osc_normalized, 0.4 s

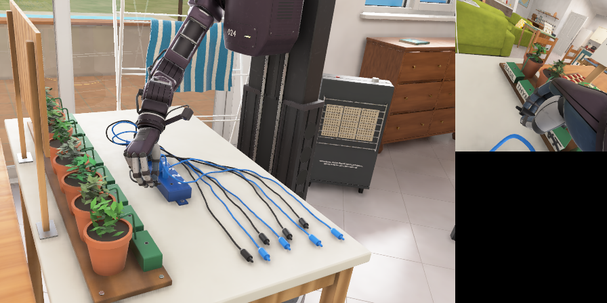R 522 157 77, -1 30 -95, 93 35 10, 9, tips 13 28 104, 20 50 105, 5 51 105, -8 36 47, -18 35 43. Base. Camera 1025 857 536, -66 -63 -40, -72 69 9

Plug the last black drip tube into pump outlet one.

[-0.004, -0.003, 0.127, -0.049, -0.372, 0.123, 1.00, 0.011, 0.049, -0.033, -0.005, -0.025, -0.012, -0.006, -0.031, -0.019, 0.000, 0.006, -0.007, 0.000, 0.000, 0.000, 0.000, 0.000, 0.000]
